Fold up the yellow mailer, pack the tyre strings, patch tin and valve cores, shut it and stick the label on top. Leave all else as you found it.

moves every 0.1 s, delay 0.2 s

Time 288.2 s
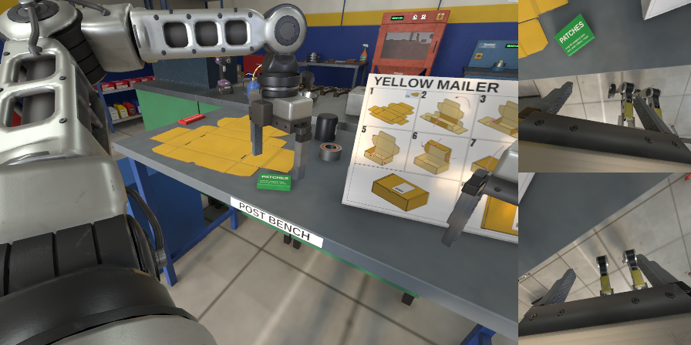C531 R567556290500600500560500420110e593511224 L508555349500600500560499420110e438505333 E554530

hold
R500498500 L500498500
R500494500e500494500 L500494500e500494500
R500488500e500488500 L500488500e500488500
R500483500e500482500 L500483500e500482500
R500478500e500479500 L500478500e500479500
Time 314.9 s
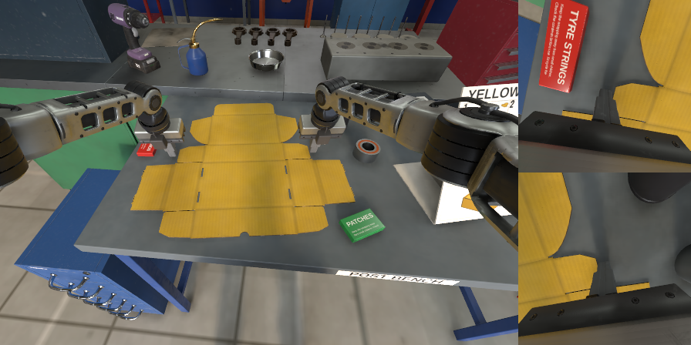C549 R540626380499598521600500505000e565552304 L437625376498598521600501505000e416550299 E500549

R495482499e507490501 L505481500
R493481499e505489502 L507480501
R493482500 L508482501
R501491500 L499491500
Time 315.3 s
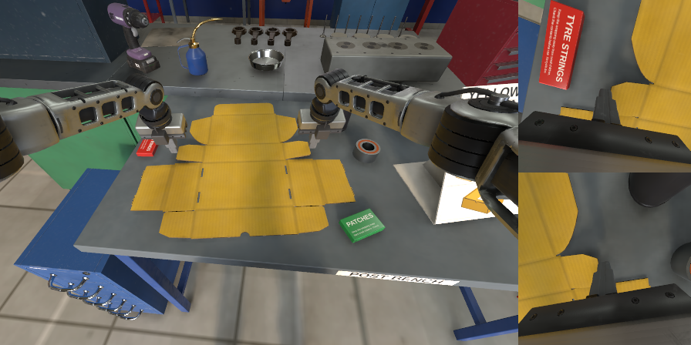C549 R539620380499598521600500505000e567548305 L439621376498598521600500505000e415547299 E500549

R511503500 L489503499
R512519501 L488519499
R505528501 L495528500
R496520500 L503519501
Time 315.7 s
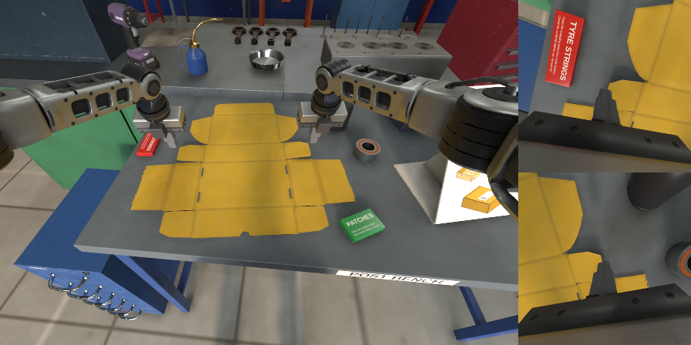C549 R540617380499598521600500505000e569546305 L438617376499598521600500505000e414546299 E500549

R493503500 L507503501
R492489500501500503500 L509490500500500497500
R491484499500500506500 L509484500500500494500
R486482499500500509500 L514481501501500491500
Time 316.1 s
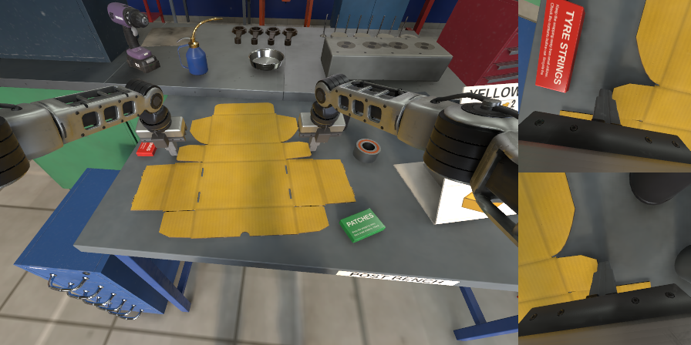C549 R539624380499598520600500505000e566550304 L439624376499598521600500505000e416550299 E500549

R481482499499500512500 L519481501501501489500
R474483498499500513500 L526482501500501487500
R468486498499499513500 L533485501500501487500e501497501
R465492498499499512500 L536492501500501488500e505499503
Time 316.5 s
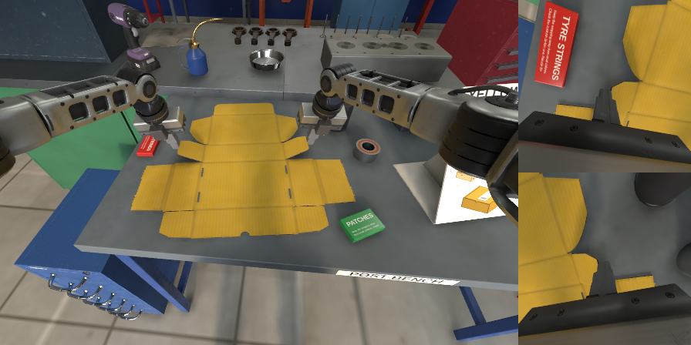C549 R536616380488597521599511504000e570548305 L442617376509597522599490505000e413547298 E500549

R469494499500500510500 L531494502501500489500
R470499498500500510500 L531500501501500490500
R470505499500500510500 L529506501500500491500
R473513500500500509500 L527513502500500491500
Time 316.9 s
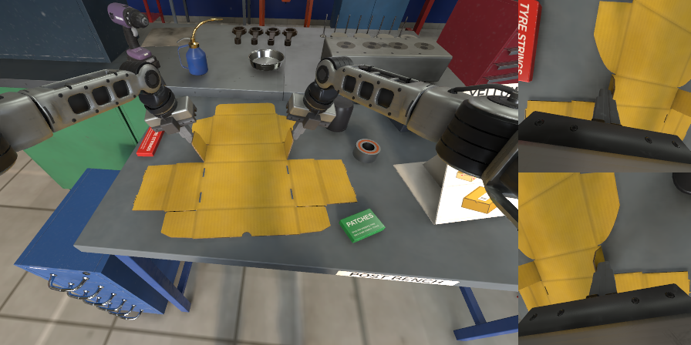C549 R523612379472594519596527505000e569548305 L455612376526594522596472504000e414547298 E500549

R475518499500500507500 L524518501500500492500
R482520499500500504500 L517521501
R488519500 L511520500
R494515500 L507515500
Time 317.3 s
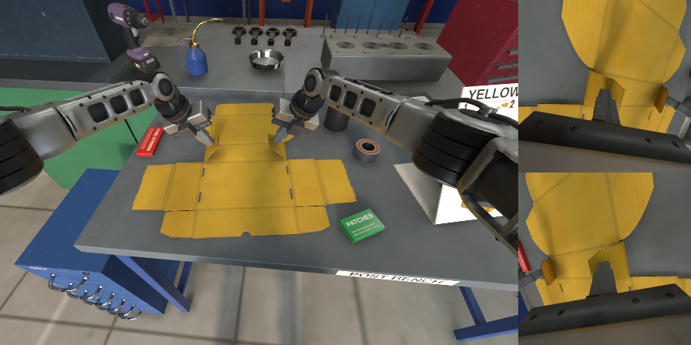C549 R511617379460590519592539505000e563553304 L467617377538590522592460504000e419553299 E500549

R497511500 L503511500
R498506500 L501506500
R499502500 L501503500
R498488499499500497500e508489503 L502489499500500503500
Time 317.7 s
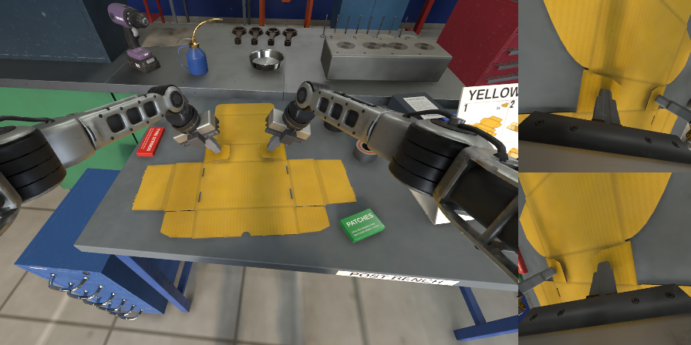C549 R508623379459589519591541505000e556556304 L470623377539589523591460504000e424556300 E500549

R498470497500500493500 L503471497500500507500
R499455495500500491500 L502453496500500509500e490467507
R501451491500500490500 L500449492499500510500
R509462481499500490500 L492462480497500510500
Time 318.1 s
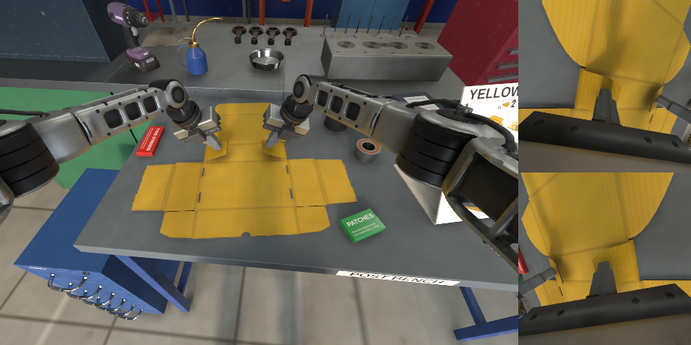C550 R507617378464591519593536505000e559551304 L471617376534591523593464504000e422552300 E500549

R520479470497500490500 L482480465496500509500
R529496461495499492500 L475497456495501508500
R532507457495499493500 L472508453494501506500
R534513455494499493500e541497486 L471513452494501506500
